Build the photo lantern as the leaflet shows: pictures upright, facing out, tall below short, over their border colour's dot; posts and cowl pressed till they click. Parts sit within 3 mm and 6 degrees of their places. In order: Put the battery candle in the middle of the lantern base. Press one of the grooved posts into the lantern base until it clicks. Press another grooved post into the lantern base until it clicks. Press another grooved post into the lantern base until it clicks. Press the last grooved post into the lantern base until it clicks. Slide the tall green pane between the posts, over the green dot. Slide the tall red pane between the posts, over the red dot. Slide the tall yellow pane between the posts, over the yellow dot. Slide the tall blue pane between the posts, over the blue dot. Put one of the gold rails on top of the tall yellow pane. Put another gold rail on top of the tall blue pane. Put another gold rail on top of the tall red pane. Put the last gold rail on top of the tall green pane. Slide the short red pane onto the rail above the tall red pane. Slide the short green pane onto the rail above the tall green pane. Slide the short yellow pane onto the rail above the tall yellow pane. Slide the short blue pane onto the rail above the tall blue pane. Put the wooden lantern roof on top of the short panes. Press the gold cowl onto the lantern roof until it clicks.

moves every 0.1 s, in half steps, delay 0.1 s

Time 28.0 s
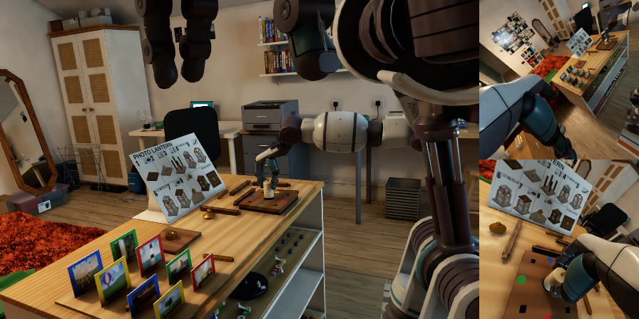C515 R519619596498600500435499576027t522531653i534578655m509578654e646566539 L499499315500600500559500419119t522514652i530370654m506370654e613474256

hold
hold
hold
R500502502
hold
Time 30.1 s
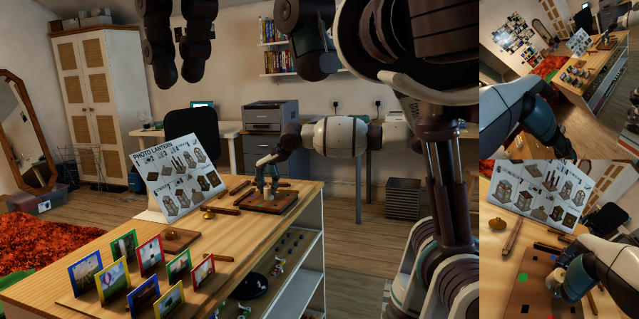C515 R519624596498600500435499576027t521531653i534578655m509578654e646567538 L499499315500600500558500419119t522514652i530370654m506370654e613474256

hold
hold
Rt505533490i497481493m499487495
Rt502516496i499491497m500494497
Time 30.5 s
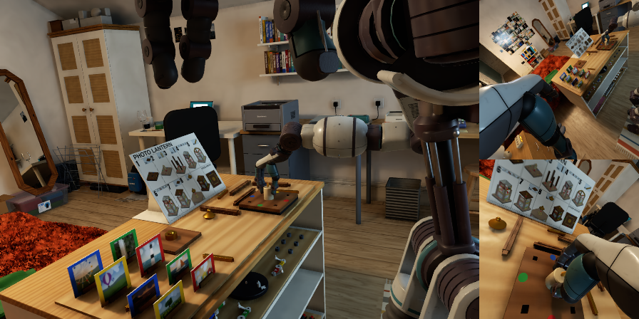C515 R519624596498600500435499576027t521531653i534578655m509578654e646567538 L499499315500600500559500419119t522514652i530370654m506370654e613474256

R500498500t500499500i499500500m501500500
Ri499501500m500501500
hold
Rt500501500i500501500m500501500
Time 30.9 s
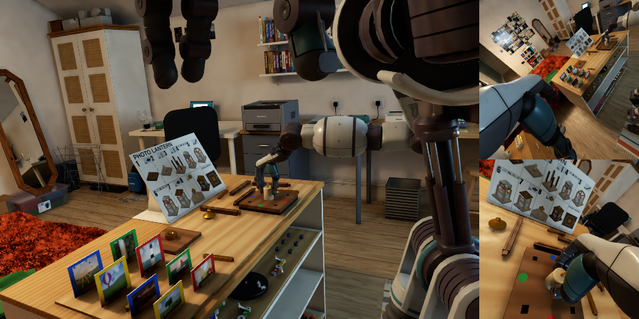C515 R519624596498600500435499576031t521528653i534580655m510579654e646567538 L499499315500600500559500419119t522514652i530370654m506370654e613474256

Rt500499500i500501500m500502500
Rt500496500i500505500m500506500
R500498500t501495500i500510499m500509500
R500488500t501498500i500507499m500506500
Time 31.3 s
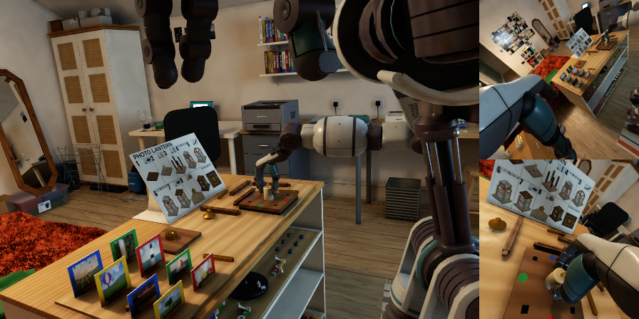C515 R519624596498600500435499576035t521527654i534582655m509582654e646567538 L499499315500600500559500419119t522514652i530370654m506370654e613474256

R500476500t500502500i500503500
R500454500t500504500i500499500
R498438500
R490434501498498500500
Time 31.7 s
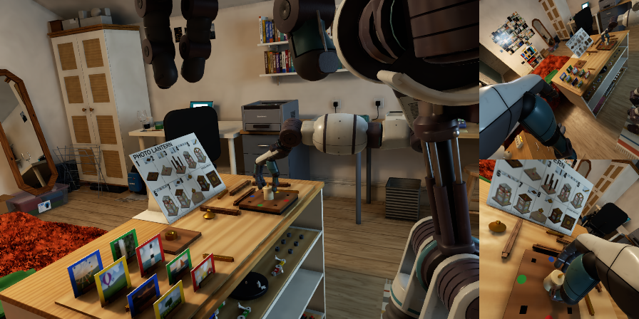C515 R519619596498600500435499576042t521526654i534589655m509588654e646566539 L499499315500600500559500419119t522514652i530370654m506370654e613474256

R476446501498494500500
R447472501500486498500
R421500499500480498500e448482558
R401522499500474498500
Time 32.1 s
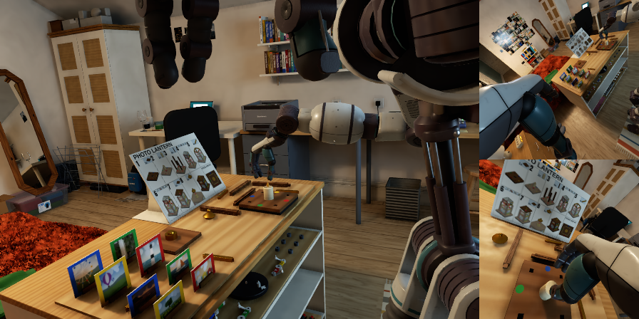C515 R514608596498600500432499573040t521528654i534588655m509588654e643562545 L499499315500600500558501419119t522514652i530370654m506370654e613474256

R391532499500472500500
R389538499500470500500
R393540500500472502500
R411542498500476502500
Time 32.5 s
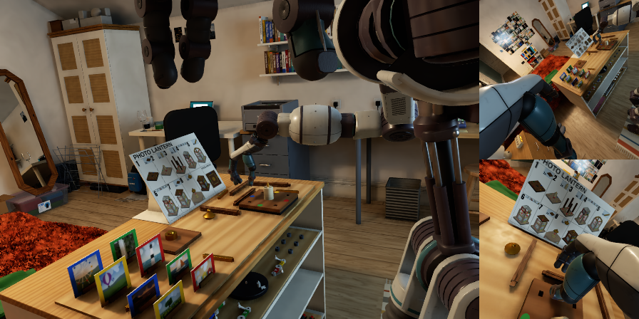C515 R493614596500600499419500559040t521528654i534588655m509588654e627559558 L499499316500600500558500419119t522514652i530370654m506370654e613474256

R434546499500482502500
R462542499500488502500
R482534498
R496518497
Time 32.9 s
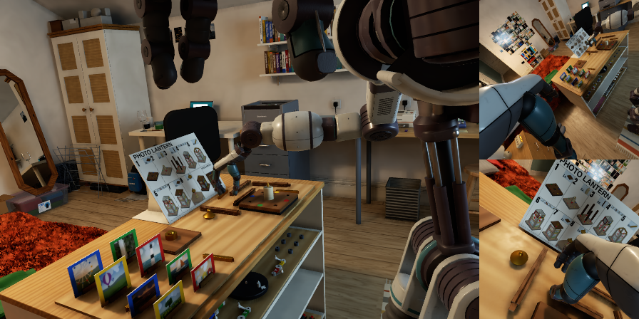C515 R479623596500600499412500548040t521528654i534588655m509588654e614559563 L499499315500600500558500419119t522514652i530370654m506370654e613474256

R500508498
hold
hold
hold
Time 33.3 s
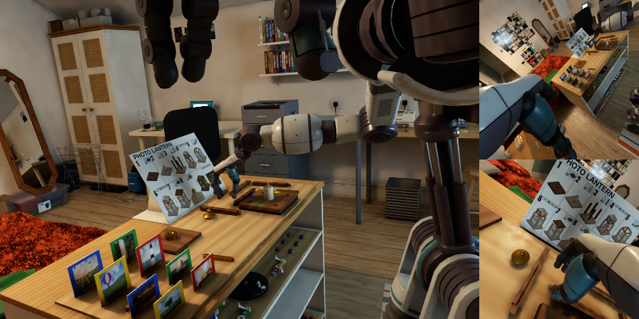C515 R478625595499600499412500547040t521528654i534588655m509588654e614561562 L499499315500600500558501419119t522514652i530370654m506370654e613474256

Rt500504500i500496500m500497500
Rt500508500i500493500m500493500
Rt500510500i500490500m500490500
Rt500510500i500494500m500489500
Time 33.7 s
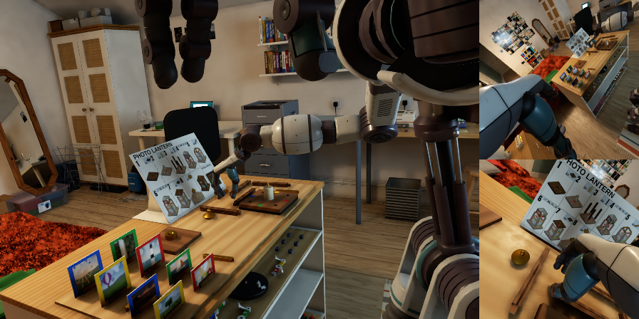C515 R478625595499600499412500547029t522533654i534583655m509583654e614561562 L499499315500600500559500419119t522514652i530370654m506370654e613474256

Rt500504500i500494500m500495500
Rt500500499i500499500m500499500
Rt500505498i499495499m500498499
Rt500501500i500498500m500498500
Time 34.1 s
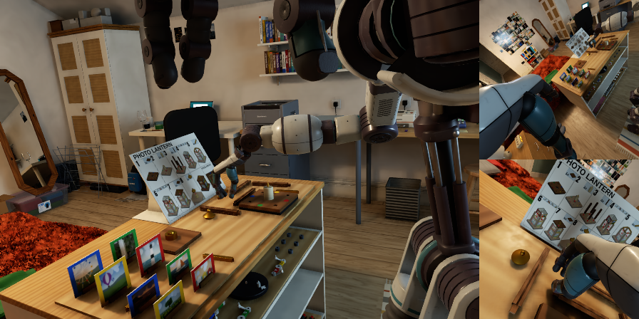C515 R478625595499600499412500547017t522539653i534576655m509576654e614561562 L499499315500600500559500419119t522514652i530370654m506370654e613474256

Rt500502500i500498500m500499500
Rt501508498i499496499m499496499
Rt500500501i499500500m499500500
Rt499498501i500501500m500501500
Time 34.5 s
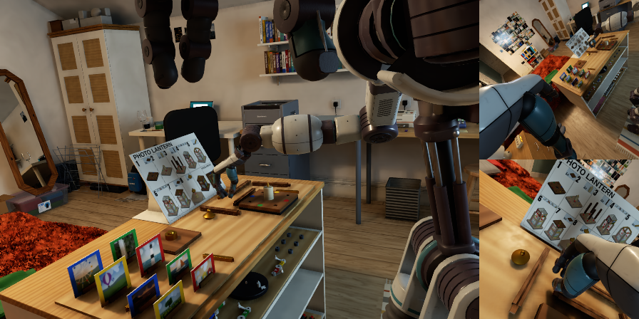C515 R478625595499600499412500547006t522545652i533572654m509573654e614561562 L499499315500600500558500419119t522514652i530370654m506370654e613474256

hold
hold
R500506502
R500512502
R500520500
